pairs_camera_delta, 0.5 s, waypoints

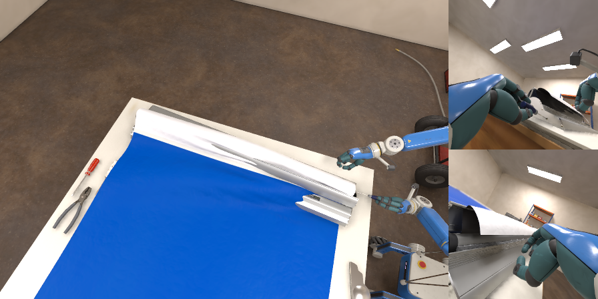R 495 78 1256, -57 62 54, -82 -36 -45, 2, tips 18 34 106, 18 60 108, 7 43 74. L 651 209 1236, -93 -28 23, 30 -26 92, 7, tips 15 -36 124, 24 -59 125, 6 -56 125. Base. Camera 1161, 4 -52 -85

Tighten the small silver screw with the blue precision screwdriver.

R: position x=-1 y=+1 z=+0 thumb thumb_x=+0 thumb_y=-1 thumb_z=+0 index index_x=+0 index_y=+0 index_z=+0 middle middle_x=+0 middle_y=+0 middle_z=+0 | L: position x=-3 y=+2 z=+1 rotation rx=-56.6 ry=-19.2 rz=+15.3 grip=-7 thumb thumb_x=+1 thumb_y=-8 thumb_z=-2 index index_x=-2 index_y=+9 index_z=-3 middle middle_x=+0 middle_y=+1 middle_z=+0 | base forward=+0 left=+0 turn_left=+0.0
